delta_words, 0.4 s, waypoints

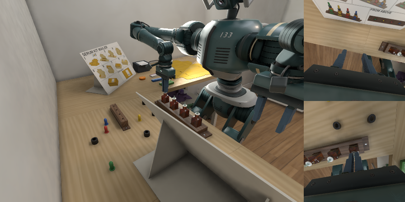R 55 353 741, 0 100 -1, -49 1 87, 5. L 294 260 326, -1 100 -1, -49 0 87, 47. Base. Camera 454, -2 49 87, 100 4 0

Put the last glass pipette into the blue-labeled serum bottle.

R down 2 tipaway 0 open 13 L right 0
